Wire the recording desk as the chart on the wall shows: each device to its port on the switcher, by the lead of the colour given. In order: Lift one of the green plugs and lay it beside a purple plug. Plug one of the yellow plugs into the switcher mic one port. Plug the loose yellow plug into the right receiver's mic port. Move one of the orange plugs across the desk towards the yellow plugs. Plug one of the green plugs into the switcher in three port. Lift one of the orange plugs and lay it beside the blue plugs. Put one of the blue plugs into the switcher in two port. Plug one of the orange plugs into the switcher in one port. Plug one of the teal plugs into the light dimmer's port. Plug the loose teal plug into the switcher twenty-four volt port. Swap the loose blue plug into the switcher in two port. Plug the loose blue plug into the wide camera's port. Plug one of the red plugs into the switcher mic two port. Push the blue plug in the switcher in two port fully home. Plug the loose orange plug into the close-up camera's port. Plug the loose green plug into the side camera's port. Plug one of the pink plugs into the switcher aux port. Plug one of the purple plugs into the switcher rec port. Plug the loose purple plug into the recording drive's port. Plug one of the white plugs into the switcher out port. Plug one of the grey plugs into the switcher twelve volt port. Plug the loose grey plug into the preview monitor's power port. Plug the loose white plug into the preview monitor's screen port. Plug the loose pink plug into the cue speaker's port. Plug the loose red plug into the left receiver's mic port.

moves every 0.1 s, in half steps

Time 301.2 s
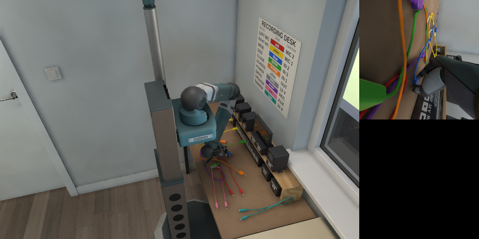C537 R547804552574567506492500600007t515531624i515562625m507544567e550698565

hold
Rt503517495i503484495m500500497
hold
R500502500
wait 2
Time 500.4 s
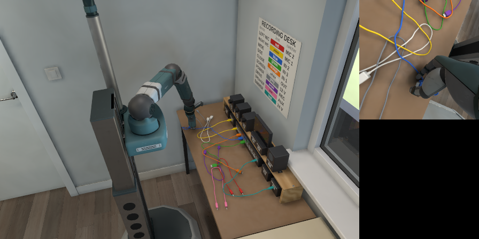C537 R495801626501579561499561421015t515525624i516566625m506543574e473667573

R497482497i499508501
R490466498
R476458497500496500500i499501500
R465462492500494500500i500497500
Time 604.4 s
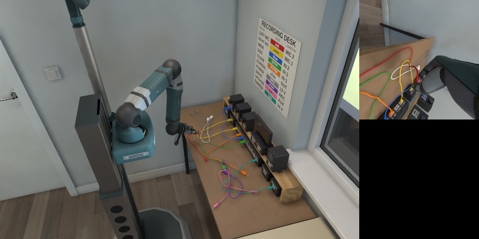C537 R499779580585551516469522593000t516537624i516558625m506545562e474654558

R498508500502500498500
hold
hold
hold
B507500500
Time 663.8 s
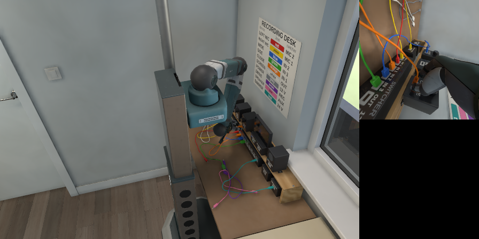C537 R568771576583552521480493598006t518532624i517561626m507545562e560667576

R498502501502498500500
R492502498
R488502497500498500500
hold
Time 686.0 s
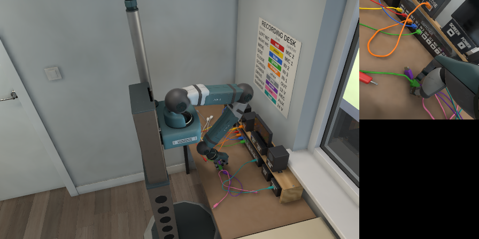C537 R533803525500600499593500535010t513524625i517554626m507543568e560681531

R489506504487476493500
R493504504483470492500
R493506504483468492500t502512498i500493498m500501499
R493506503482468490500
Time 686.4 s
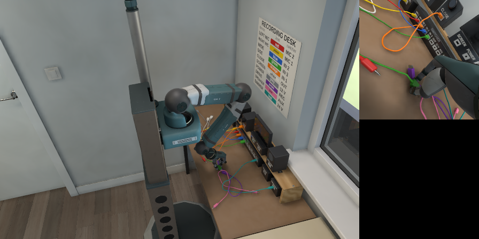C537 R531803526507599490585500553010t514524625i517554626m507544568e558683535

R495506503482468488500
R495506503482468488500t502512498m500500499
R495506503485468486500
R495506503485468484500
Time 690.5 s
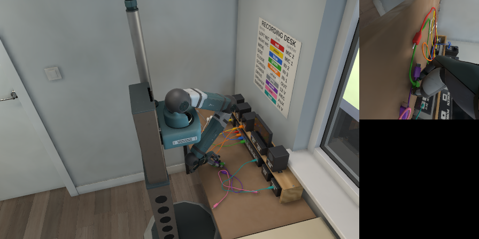C537 R533803531577563488516499599011t509524625i516555627m507544565e543706546

Rt507522495i503481493
Rt507527493i504477491m500500499
hold
Ri504477490m500501498
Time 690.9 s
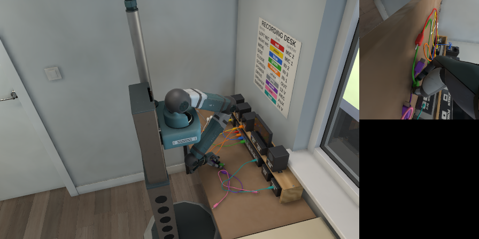C537 R532804531577563488516500599009t511526625i516554626m507544565e543707545

Rt506526492m500501498
hold
hold
hold
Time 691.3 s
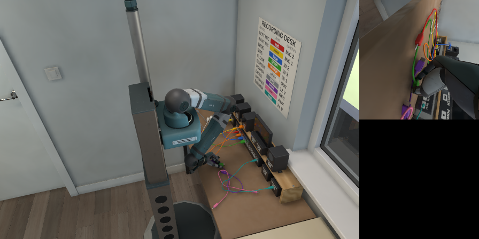C537 R532804531577562488516499599008t511527625i517555627m507545563e543707545

R502480500
R505450503497500503500
R517422516496498509500t505522494i503478491
R525408533490496514500t505523493i503476490
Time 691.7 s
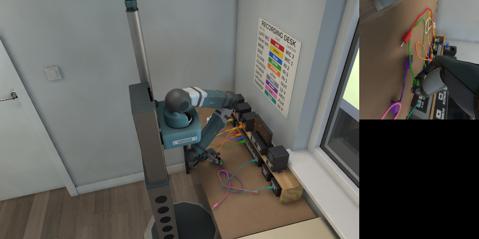C537 R533794532575565487516502599008t512527625i517556627m507545563e546697548

R532408549487492520500t505524493i504475490
R532414563485488521500
R527428578487484522500t504521494i504478491
R521446593490480518500t504524493i504476491
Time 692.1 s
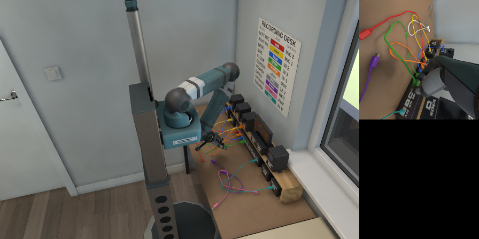C537 R539777545566574486506513599009t512527625i516555627m507545563e545660558

R515466602493480513500t505525493
R512482608496480509500i504475490
R507494611499482506500i503476490
R504498612501482504500
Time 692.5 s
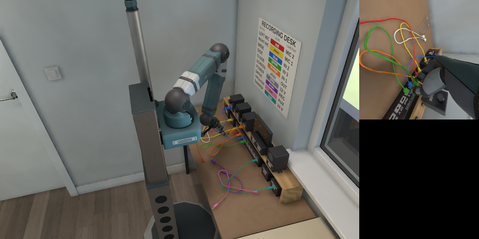C537 R542772567563578493491517598009t512526625i516555626m507545563e533640564

R498498613506484501500
R492494611511484498500
R481492596518484492500
R475490578525486489500
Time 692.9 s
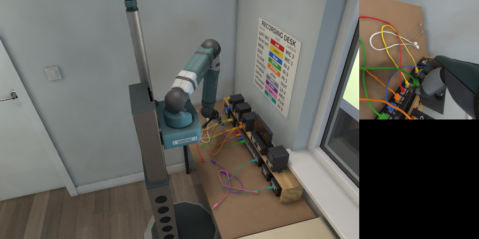C537 R542771587564577503481512597009t512526625i516555627m507545563e523638570

R475490554525490489500
R482492535521492490500
R488498518
Rt505520495i503483494
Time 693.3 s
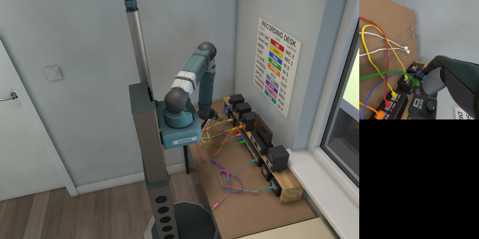C537 R538769599568571519474499597009t512526625i516555627m507545563e519642574

Rt504515497i502487496
hold
hold
hold
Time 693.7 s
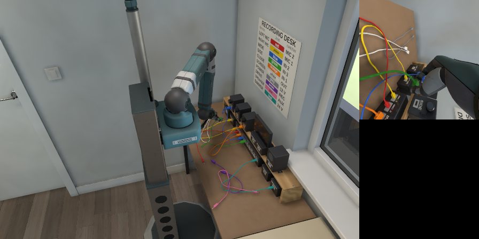C537 R538769599568571519474499597010t513526626i517555627m507545563e519643574

hold
hold
hold
hold
R519498505500504502500
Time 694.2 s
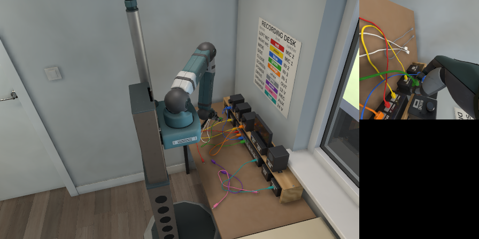C537 R538769599568571519474499597010t513526626i517555627m507545563e519643574

R542498512499510504500
R564498517501516506500
R575500520501516506500
R572508517499514504500t503517496
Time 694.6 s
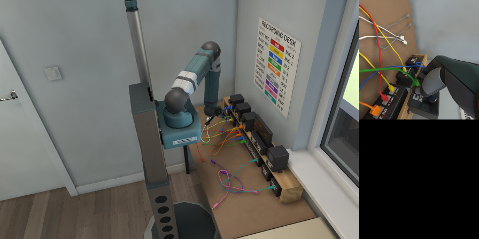C537 R551769602567573512485498599010t513526626i517555627m507545563e524641571

R558514514499512504500t503519495i502484495
R541514508500508502500t503521494i502482493
R530508505500504500500t503523494i503480493
R516502504t503520495i503482494
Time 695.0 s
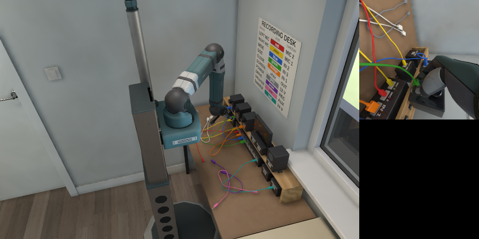C537 R559772604567574508490498599009t513527625i516556627m507545563e528643569

Rt503515497i503486496
R502500499500500500500
R500500498
Rt502516496i501487496
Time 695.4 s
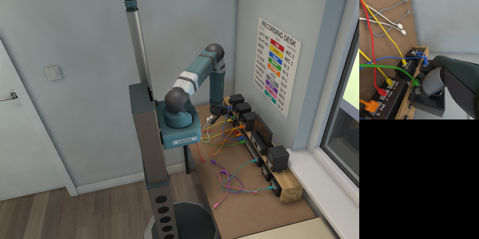C537 R560772604567574508490498599009t513526626i518555627m507545563e529643569

hold
hold
R503500503500502502500
R509500504501504502500
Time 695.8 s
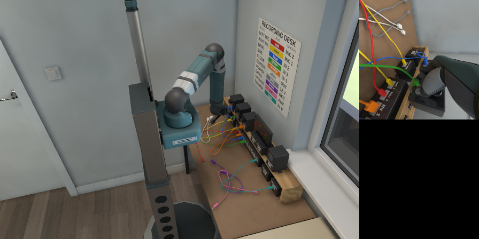C537 R560772604566575507491498600010t513526625i517555627m507545563e529643569

R511498505
R510498502
R508498502500502500500
R510500502
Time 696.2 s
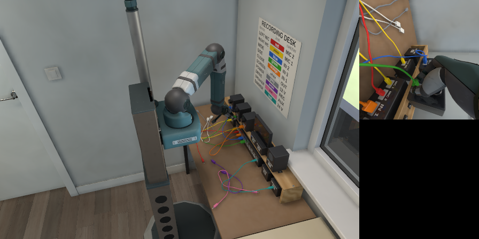C537 R562772605566575507492498600010t513526626i517555627m507545563e529642568

R511500505t503518495i502485495
R512500503500502500500t502520494i502483494
Rt502522494i503481493
R508500502t502523493i504479492
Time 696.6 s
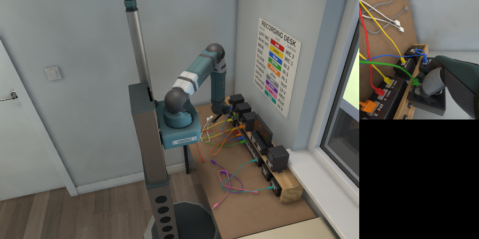C537 R563772605566575506493498600009t515527625i519556627m507545563e530642568

Rt501524493i503477491
Rt500525492i501476490
hold
Ri503476490
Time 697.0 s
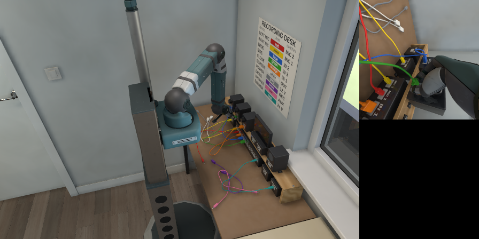C537 R563772605566575506493498600009t515527625i518556627m507545563e530643568

hold
hold
R508498502494492490500t502532489i505468485
R508498502488484481500t502534487i505466483
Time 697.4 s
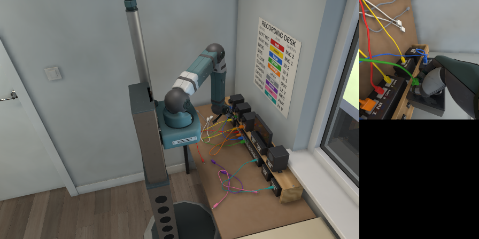C537 R563772605569572507489501599008t515528625i517556627m507545563e530643568

R512498503483480477500
R520500503483480477500
R524498504483480475500t502534487
R526498504487482476500
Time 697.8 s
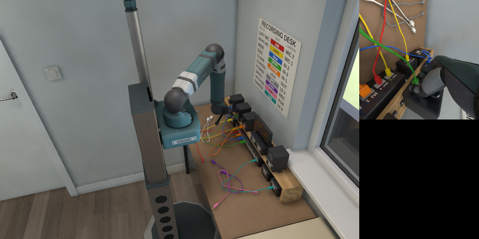C537 R564771605578562509476516596007t520529625i517557627m507545563e529643568

R522500503491488486500
R518498504497498493500
R513498505507508506500
R507498504515518516500
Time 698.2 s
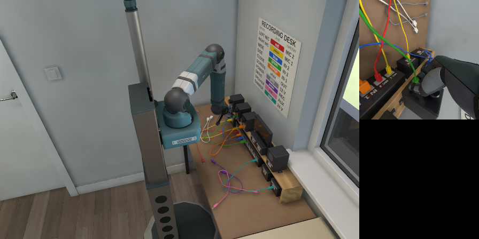C537 R564771605578562509476516596007t520530625i516558627m507545563e529643568

R503498503520522521500
R501498504519522523500
R501498502518520521500t501532487
R503498503514518518500
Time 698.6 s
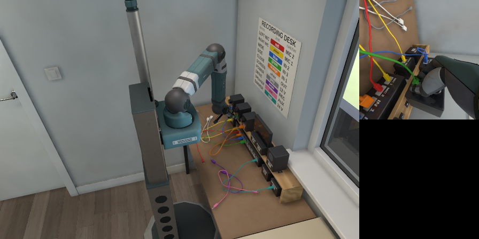C537 R564772605568573507490500600008t515529625i516557627m507545563e530643568

R503500505508510510500
R501500502503504505500t506533487
R501500502
hold
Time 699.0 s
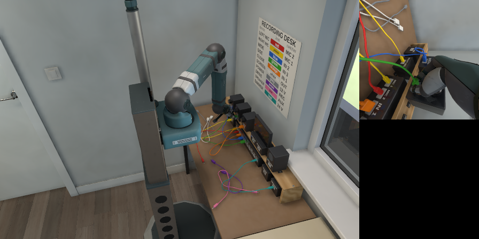C537 R564772605566575506493498600008t515528625i516556627m507545563e530642568

hold
Rt505526491i504474489
R502500500t502509498i501491497
Rt500499500i500501500
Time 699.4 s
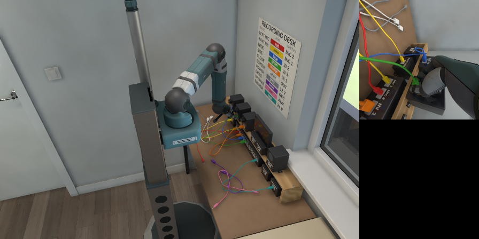C537 R564772605566575506493498600009t515527625i517556627m507545563e530642568

Rt500497500i500503500
Rt500496500i500505500
Rt500493499i499514498m500498503
Rt500495499i499511498m500499503
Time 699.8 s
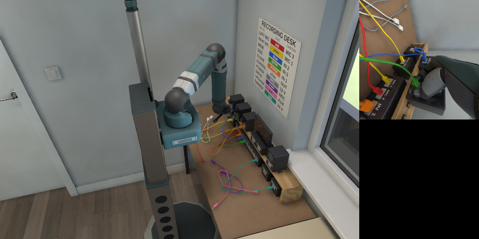C537 R564772606566575506493498600017t515522625i516563627m507545563e530642568

Rt500501499i499505499m500499507
R498498500t500506500m500500506
R494488499m500500506
R487476501500498500500t500504500i500498500m500500502
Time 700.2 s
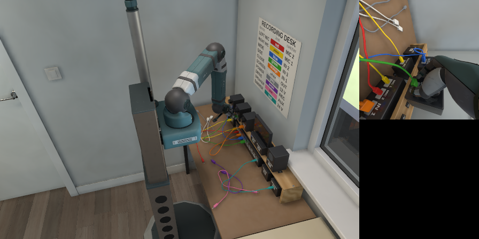C537 R563770605566575506493498600016t515524625i515568626m507544571e530641567

R477466511500494500500m500500502
R471466518500492500500t500503500m500500502
R481478512t500502500
R493492504
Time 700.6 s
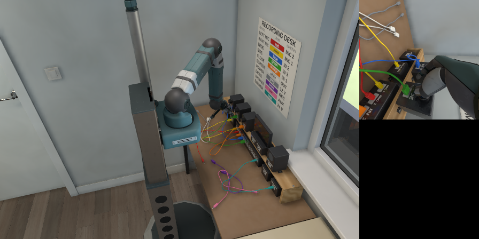C537 R559764608566575509489498599014t515527625i515567626m507543573e526635568

hold
hold
hold
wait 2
R477494495500496500500t500503499i500497499
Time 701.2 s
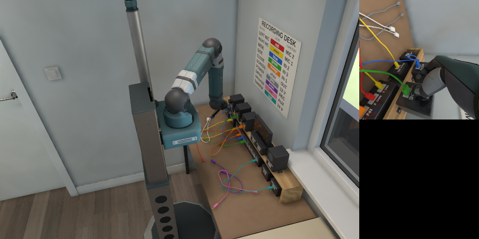C537 R559764608565575509489498599013t515527624i515567626m507543573e526635568

R453488489500492500500t500507498i500493498m500500498
R449486488500492500500t500502500i500498500m500500501
R459490490500494500500t500504499i500496499m500500499
R477496495500496500500t500507498i501493498m500500497
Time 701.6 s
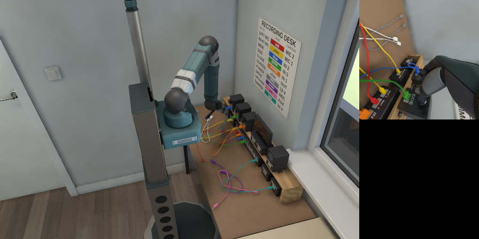C537 R549762606565575512484498599006t515532623i516562624m507543573e522632569

Rt500497501i500503501m499500501
hold
Rm500500502
Rm500500501
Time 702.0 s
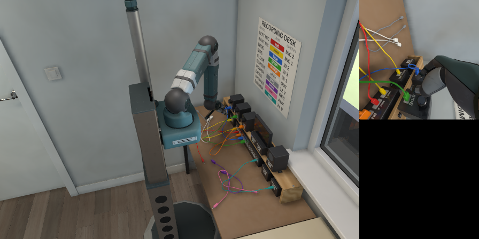C537 R549762606565575513483498599011t515529625i516565626m506543574e521632569

B493500500
B481500500
B468500500
B457500501
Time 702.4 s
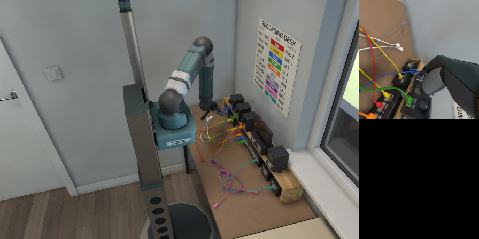C537 R540762604565575513483498599011t515528625i516565626m506543574e514632568

B447500501
B439500501
B436500501
B436500501
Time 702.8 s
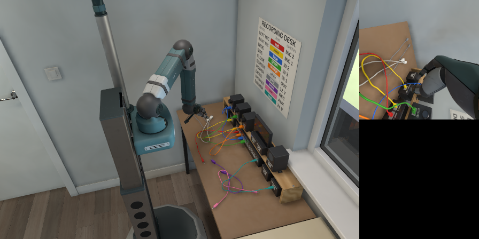C537 R514762599565575513483498599011t515528625i516565626m506543574e490632563

B438500501
B443500501
B451500500
B461500500
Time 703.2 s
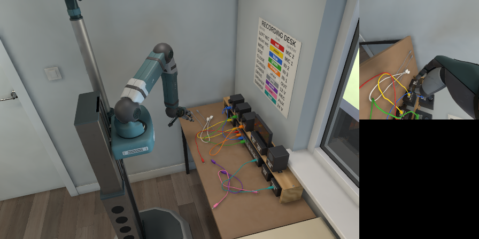C537 R492762594565575513483498598011t515528625i516565626m506543574e467632557

B474500500
B488500500
hold
hold
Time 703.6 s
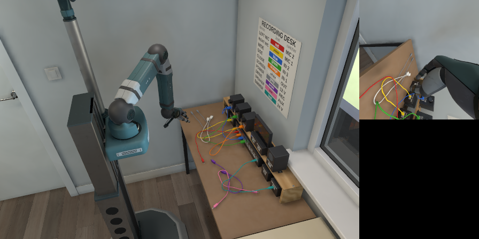C537 R487762593565575513483498598011t515528625i516565626m506543574e460632556

hold
hold
hold
hold
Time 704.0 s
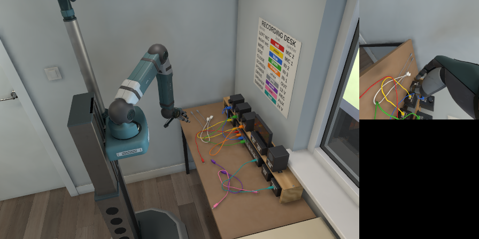C537 R487762593565575513483498598011t515528625i516565626m506543574e460632556

hold
hold
R517498481503510505500
R534498463504520509500
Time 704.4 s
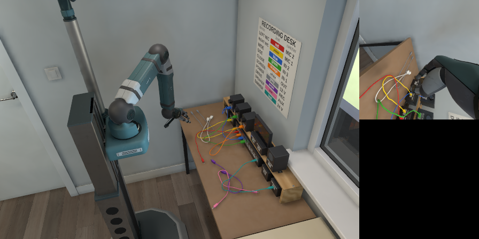C537 R489762590564576511488496599011t515528625i516565626m506543574e461632555

R545498449507526514500
R550498446507530514500
R553498443509532514500
R553498443509532514500
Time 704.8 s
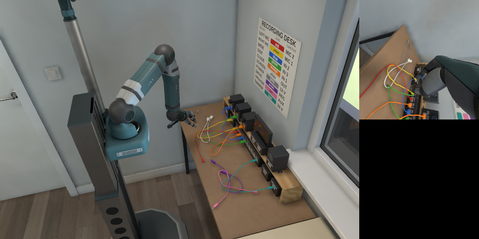C537 R499762579556582502510490599011t515528625i516565626m506543574e468631549

R551498440509532514500
R547498439509532513500
R545498439509530513500
R544498438509530513500
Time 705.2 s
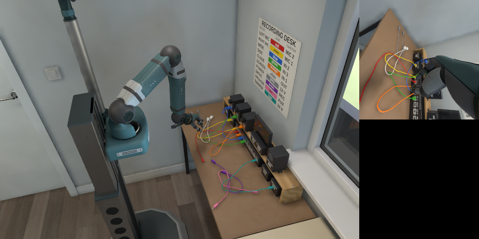C537 R508762567548588496533486593011t515528625i516565626m506543574e476630541

R542498438509532513500
R540498436510532511500
R536498435510532511500
R534500434510532511500
